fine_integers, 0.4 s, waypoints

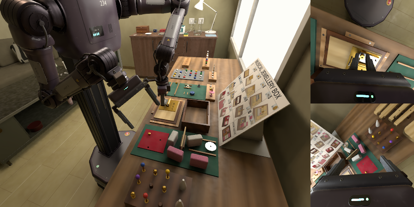R 439 -182 230, 56 7 -82, -36 -88 -32, 110. L 346 133 47, 0 0 -100, -46 89 0, 20. Base. Camera 674 -490 550, -42 69 -59, 87 49 -5
43925,-18235,23022,-27390,6615,-8188,11000,34614,13259,4743,-7367,30512,48,1990,0,0,0

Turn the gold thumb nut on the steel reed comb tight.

43922,-18234,23022,-27401,6612,-8192,11000,34599,13217,4747,-14742,27739,72,1989,-9,-5,-1
